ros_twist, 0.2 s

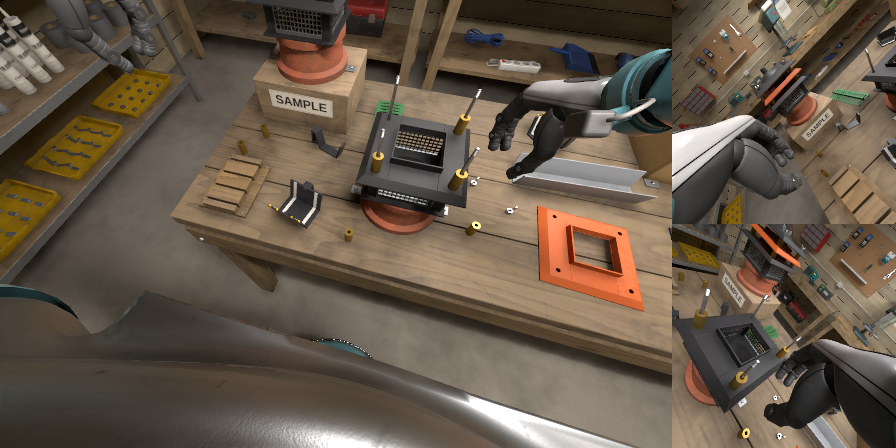R 483 -149 237, -1 2 -100, 95 30 -1, 37, tips 14 21 124, 24 73 125, 6 73 125. L 440 378 321, 10 -1 -99, -99 9 -10, 21, tips 15 -29 125, 24 -65 126, 7 -65 125. Base. Camera 167 18 514, 45 13 -88, 27 -96 0

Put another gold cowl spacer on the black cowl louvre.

right_twist: {linear: {x: 0.021, y: -0.098, z: -0.222}, angular: {x: -0.05, y: 0.04, z: 0.02}}
right_gripper: {position: 0.037}
right_thumb: {thumb_x: 0.000, thumb_y: 0.000, thumb_z: 0.000}
right_index: {index_x: 0.000, index_y: 0.000, index_z: 0.000}
right_middle: {middle_x: 0.000, middle_y: 0.000, middle_z: 0.000}
left_twist: {linear: {x: 0.000, y: 0.000, z: 0.000}, angular: {x: 0.00, y: 0.00, z: 0.00}}
left_gripper: {position: 0.022}
left_thumb: {thumb_x: 0.000, thumb_y: 0.000, thumb_z: 0.000}
left_index: {index_x: 0.000, index_y: 0.000, index_z: 0.000}
left_middle: {middle_x: 0.000, middle_y: 0.000, middle_z: 0.000}
cmd_vel: {linear: {x: 0.000, y: 0.000}, angular: {z: 0.00}}
